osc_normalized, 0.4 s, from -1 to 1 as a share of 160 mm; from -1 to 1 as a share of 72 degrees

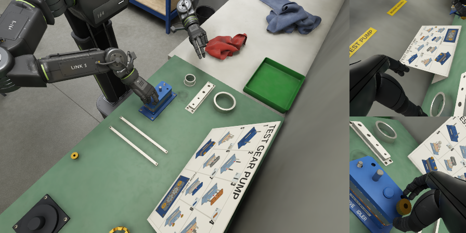R 480 -197 94, 0 0 -100, 99 17 0, 42, tips 13 12 105, 20 67 106, 5 66 105, -9 34 54, -18 33 49. L 540 71 165, 67 -20 -72, -47 64 -61, 80, tips 13 7 104, 20 -85 106, 5 -86 105, -9 -34 55, -19 -34 49. Base. Camera 779 -466 690, -25 40 -88, 80 59 4

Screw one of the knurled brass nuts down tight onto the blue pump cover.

[0.074, 0.038, 0.010, 0.000, 0.000, 0.000, 0.21, 0.000, 0.000, 0.000, 0.000, 0.000, 0.000, 0.000, 0.000, 0.000, 0.000, 0.001, 0.006, -0.004, 0.001, 0.006, 0.000, 0.000, 0.000, 0.000, 0.000, 0.000, -0.97, 0.000, 0.000, 0.000, 0.000, 0.000, 0.000, 0.000, 0.000, 0.000, 0.000, 0.000, 0.000, 0.000, 0.000, 0.000, 0.000, 0.000, 0.000]
